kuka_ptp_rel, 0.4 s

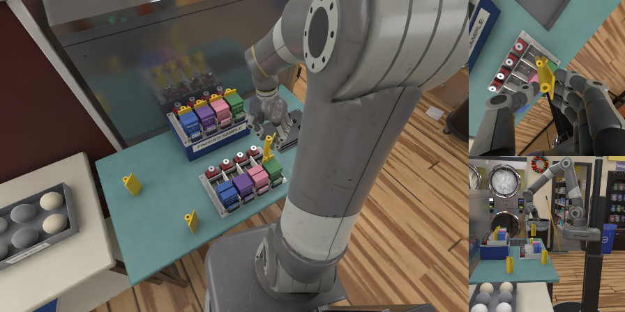R joints 15 10 7 122 -29 64 111, 448 -98 1103, -11 -14 -98, -62 -77 18, 23, tips 0 -25 175, 30 21 178, 0 22 178, -30 21 177. Torso joints 847. Base. Head -14 56. Camera 9 138 1704, 54 -14 -83, -25 -97 0

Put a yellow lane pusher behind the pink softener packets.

PTP_REL {A1 -4.97, A2 2.61, A3 -1.07, A4 -1.60, A5 3.90, A6 2.55, A7 27.68}
GRIP(8.2)
